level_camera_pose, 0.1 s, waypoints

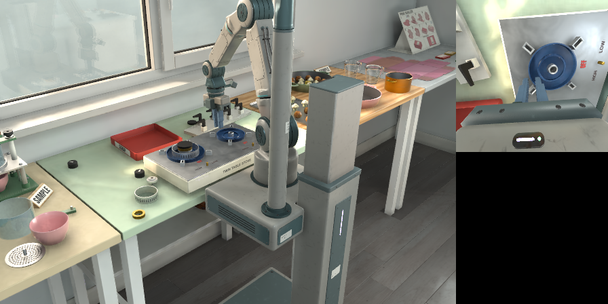R -46 696 1658, 6 100 -6, 68 -9 -73, 13. Base. Camera 795, -1 44 90, 100 1 0
R488674665506600494568491427013 B500500500

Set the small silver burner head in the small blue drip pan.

R465667635507600493568490427053
